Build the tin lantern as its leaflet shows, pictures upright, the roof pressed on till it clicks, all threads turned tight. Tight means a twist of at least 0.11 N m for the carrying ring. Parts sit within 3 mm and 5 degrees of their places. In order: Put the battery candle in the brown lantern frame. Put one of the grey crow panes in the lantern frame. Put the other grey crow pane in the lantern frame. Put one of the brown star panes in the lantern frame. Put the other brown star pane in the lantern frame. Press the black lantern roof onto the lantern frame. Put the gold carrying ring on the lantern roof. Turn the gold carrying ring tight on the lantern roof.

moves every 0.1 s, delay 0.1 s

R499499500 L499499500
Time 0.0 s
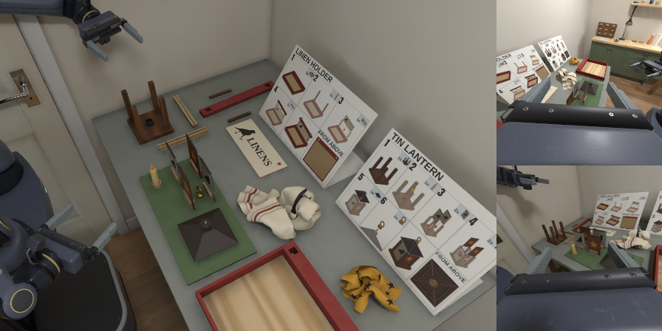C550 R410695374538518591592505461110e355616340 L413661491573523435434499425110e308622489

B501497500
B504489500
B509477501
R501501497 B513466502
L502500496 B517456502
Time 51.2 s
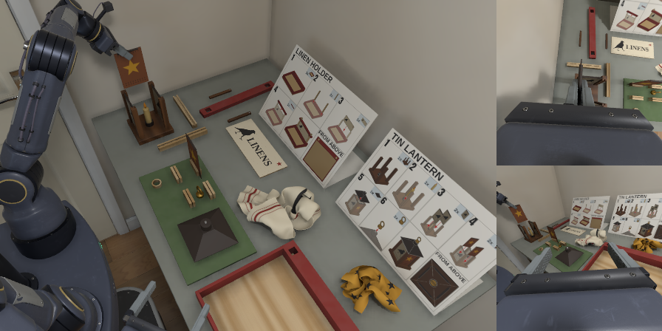C550 R466695327536518592593505463110e411616292 L403693528553580528549498413006e390630438

hold
L500501499501499500500
L500502499501499501500
L500501499501499501500
hold
hold
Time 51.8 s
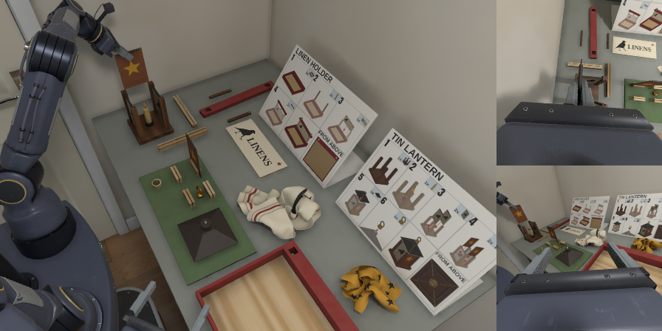C550 R466695327536518592593505463110e411616292 L403694528552580530550500413006e391630437

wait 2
L499500500
L499503500
L498504501
L498505501
L499505500
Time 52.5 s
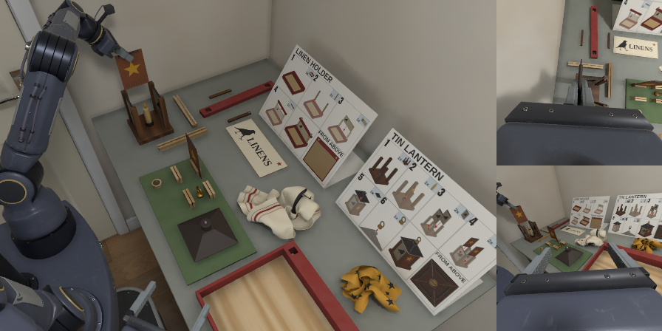C550 R466695327536518592593505463110e411616292 L403695529552580530550500413006e391630438

L499505499
L499504499
L499502499
hold
hold
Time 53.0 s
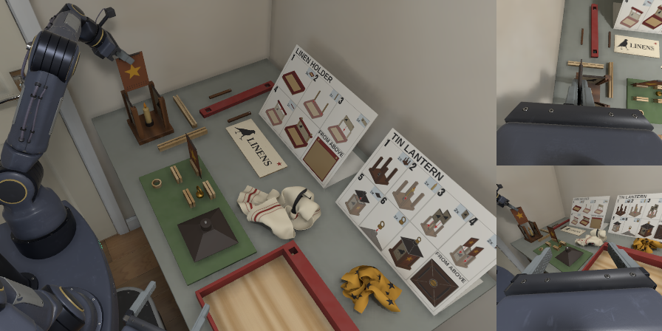C550 R466695327536518592593505463110e411616292 L403697529552580530550500413006e391631438

L499500499
L499506499
L499512499e505505504
L499519500
L499524500
L499533499
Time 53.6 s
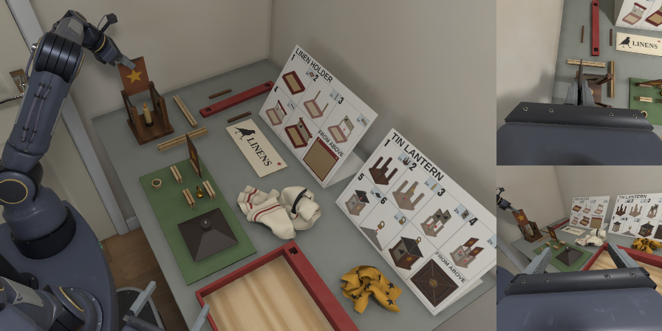C550 R466695327536518592593505463110e411616292 L403704529552580530550500413006e392632440

L499538499
L499541499e508514514
L498538499e509515514
L499531499e507513512
L499525499e504511509
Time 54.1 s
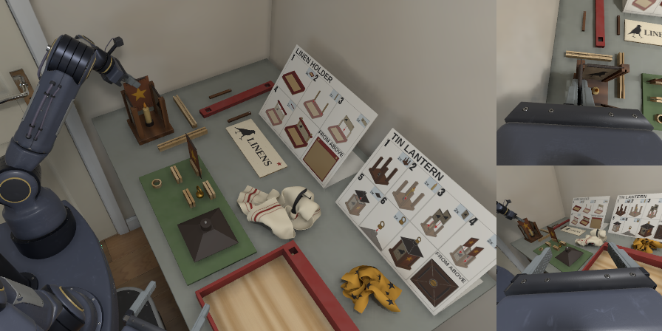C550 R466695327536518592593505463110e411616292 L403724529552580530550500413006e396638446

L499517499
L499510499
L499504499
L499501500
hold
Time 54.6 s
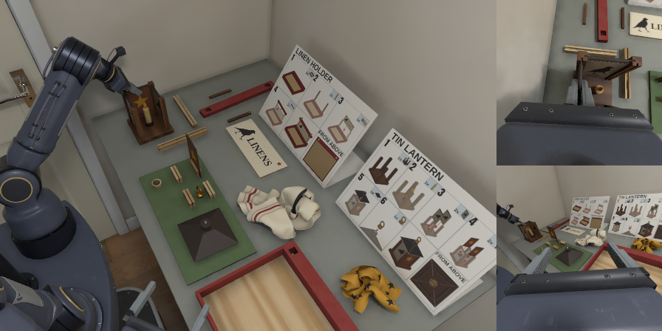C550 R466695327536518592593505463110e411616292 L403731529552580530550500413006e397642450

hold
L499500500500500500518
hold
hold
hold
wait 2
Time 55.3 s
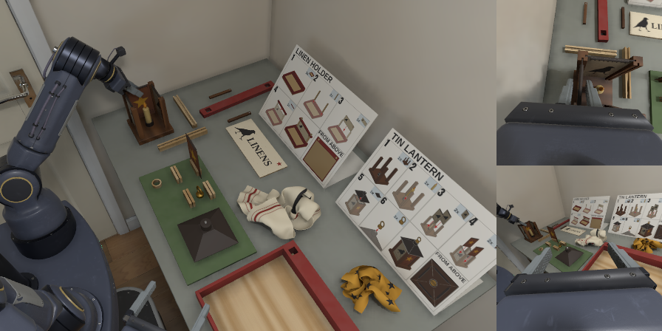C550 R466695327536518592593505463110e411616292 L403731529552580529550500413024e397642450

L497495498
L494490495
L488481492
L483472489
L487470484500504500512e489481484
